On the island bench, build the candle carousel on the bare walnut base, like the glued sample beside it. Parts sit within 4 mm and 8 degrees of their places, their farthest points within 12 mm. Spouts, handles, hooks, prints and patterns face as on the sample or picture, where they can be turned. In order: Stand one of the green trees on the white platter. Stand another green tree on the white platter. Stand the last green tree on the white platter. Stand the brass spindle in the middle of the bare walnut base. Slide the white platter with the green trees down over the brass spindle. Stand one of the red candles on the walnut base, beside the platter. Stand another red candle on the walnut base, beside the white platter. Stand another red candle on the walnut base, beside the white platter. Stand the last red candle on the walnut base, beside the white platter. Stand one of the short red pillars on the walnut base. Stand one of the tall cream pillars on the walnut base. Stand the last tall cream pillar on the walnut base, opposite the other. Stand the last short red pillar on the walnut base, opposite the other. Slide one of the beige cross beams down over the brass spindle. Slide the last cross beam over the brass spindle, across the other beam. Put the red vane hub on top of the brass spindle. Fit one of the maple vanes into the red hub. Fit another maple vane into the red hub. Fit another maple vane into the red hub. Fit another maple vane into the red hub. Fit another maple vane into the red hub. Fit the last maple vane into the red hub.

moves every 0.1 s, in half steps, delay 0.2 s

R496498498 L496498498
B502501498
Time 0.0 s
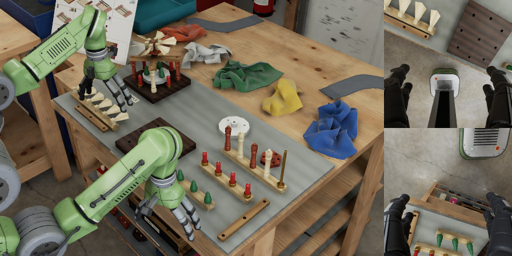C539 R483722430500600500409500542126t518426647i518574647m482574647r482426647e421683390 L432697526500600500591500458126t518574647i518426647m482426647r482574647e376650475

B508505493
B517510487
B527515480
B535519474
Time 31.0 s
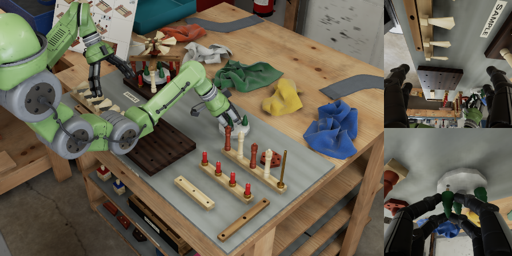C539 R531737545553584511479500598016t518484646i518516646m482505643r482494643e447691480 L429716574538587467566500575126t518574647i518426647m482426647r482574647e362685535

R498508499i498480491r500510495
R499510497t500514494i498480491
R499508497i498480491
R499508497i498480492
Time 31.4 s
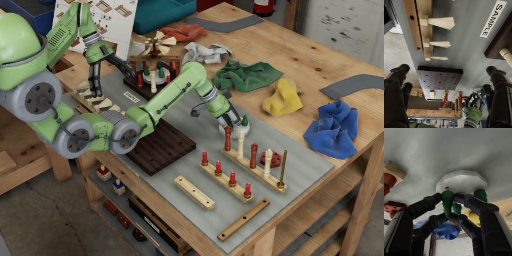C539 R531739545552584511479500598016t519484646i518516646m482506643r482494643e448691480 L429716574538587467566500575126t518574647i518426647m482426647r482574647e362685535

R498510499i498480492r500511495
R498512499t500515494i498479491
R498514499i498480491
R499516497i498480491
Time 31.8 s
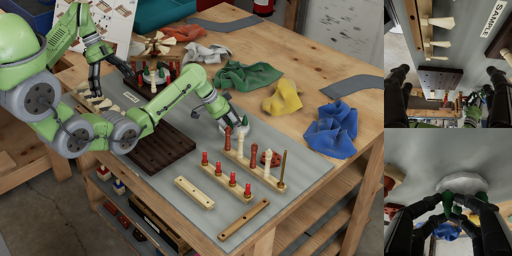C539 R531740545552584511479500598016t519484646i518516646m482506643r482494643e448691480 L429716574538587467566500575126t518574647i518426647m482426647r482574647e362685535

R499516497t500514494i498480491
R498516499i498480492
R498518499i498480492
R499518497t500515494i498479491m500488494r500512494
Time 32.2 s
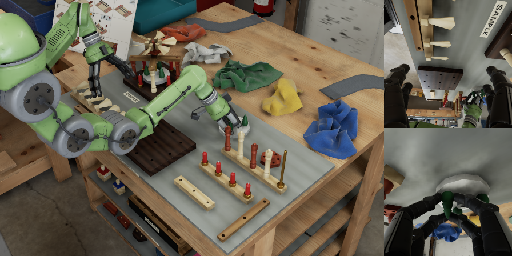C539 R531741545553584511479500598016t518484646i518516646m482506643r482494643e448691480 L429716574538587467566500575126t518574647i518426647m482426647r482574647e362685535

R499518497t500516493i498478490m500487493r500513493
Rt500517493i498477490m500486492r500514492
Ri498477490
R499516497t500512496i499483494m500490495r500510495
R499508497t500504499i500495499m500497499r500503499
R499500497t500499500i500501500m500501500r500499500
R499498497501500498500t500499500i500501500m500501500r500499500
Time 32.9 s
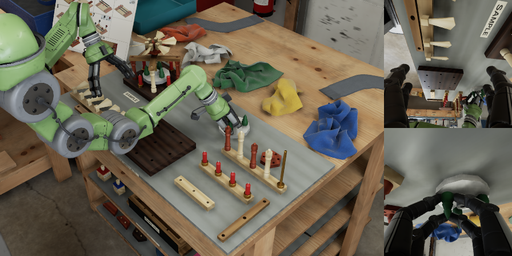C539 R531741545552584511479500598016t518484646i518516645m482505643r482495643e448691480 L429716574538587467566500575126t518574647i518426647m482426647r482574647e362685535

Rt500498500i500502500m500502500r500498500
R498494499t500498500i500502500m500502500r500498500
R498484499t500493500i500507500m500509501r500491501
R499462497t500489500i500511500m500517502r500483502
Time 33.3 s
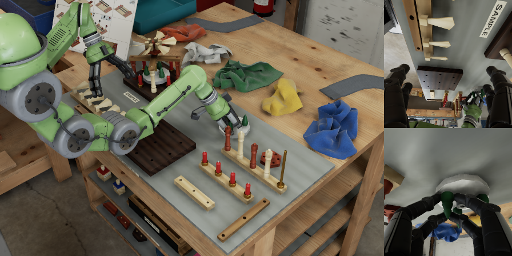C539 R531741545553584511479500598020t518482646i518517646m482507643r482493643e447692480 L430716574538587467566500575126t518574647i518426647m482426647r482574647e362685535

R499444497t500492501i500508501m500517503r500483503
R500432496499502502500t500497500m500513502
R503420493499506502500r500493501
R509402480500512504500i500501500
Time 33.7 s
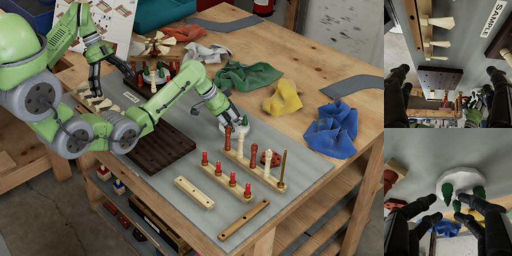C539 R531735545553584512479500598038t518472646i518526646m482521645r482479645e448691480 L429716574538587467566500575126t518574647i518426647m482426647r482574647e362685535

R518392464499516506500
R529394443499516506500
R538406423499516508500m500501500
R547424407499518508500
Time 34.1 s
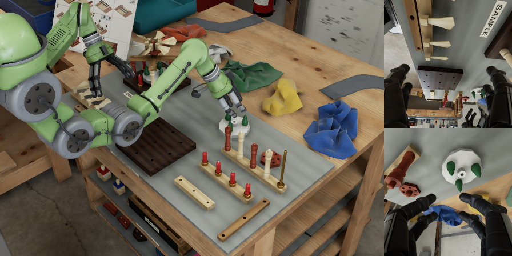C539 R534713540551586507488499599039t518473646i518528647m482527646r482473646e453683482 L429716574538587467566500575126t518574647i518426647m482426647r482574647e362685535

R554442397499518508500t501499500
R558460388499518506500
R557474385499518506500
R557492385499518508500
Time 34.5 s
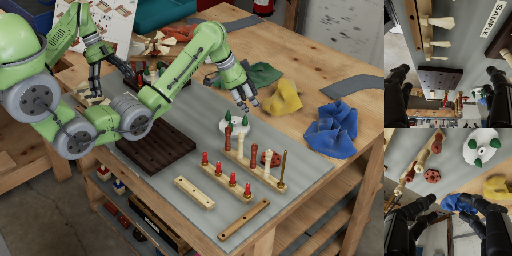C539 R543700524547588502498499600040t518473646i518528647m482528646r482472646e459678478 L429716574538587467566500575126t518574647i518426647m482426647r482574647e362685535

R559504386499518506500
R558520388499518506500
R553538394499518506500
R542556414499518506500
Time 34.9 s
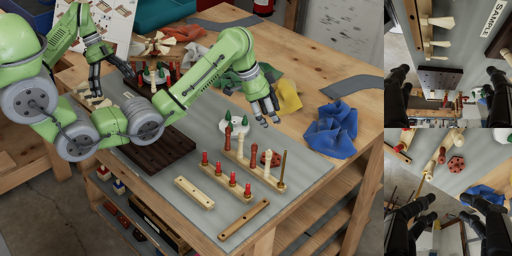C539 R557698498542591496512499599040t519472646i518528647m482528646r482472646e469674468 L429716574538587467566500575126t518574647i518426647m482426647r482574647e362685535

R530570437500516504500
R516572463501512503500
R505566483
R500552496500502500500
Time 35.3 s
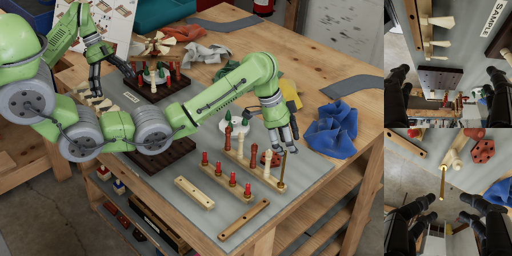C539 R565709482537592491523500597040t519472646i518528647m482528646r482472646e473676463 L430716574538587467566500575126t518574647i518426647m482426647r482574647e362685535

R496540498
R497528501
R496522498
R498516499
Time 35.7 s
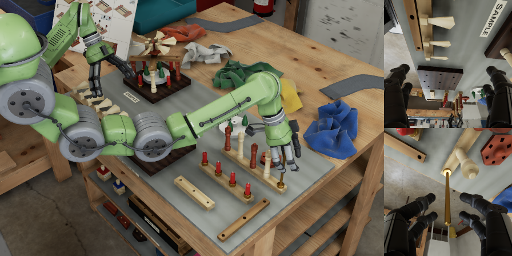C539 R566720480536593491526500597040t519472646i518528647m482528646r482472646e472680461 L430716574538587467566500575126t518574647i518426647m482426647r482574647e362685535

R498510499
hold
hold
hold
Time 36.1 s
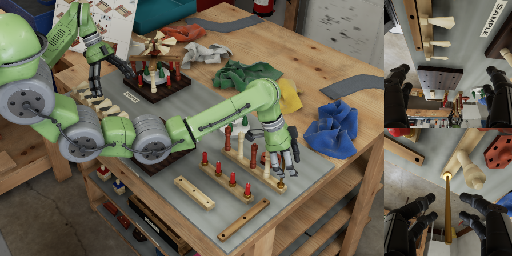C539 R566725480536593491526500597040t519472646i518528647m482528646r482472646e472681461 L430716574538587467566500575126t518574647i518426647m482426647r482574647e362685535

hold
hold
R496498500
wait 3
Rt500504500i500495500m500496500r500504500
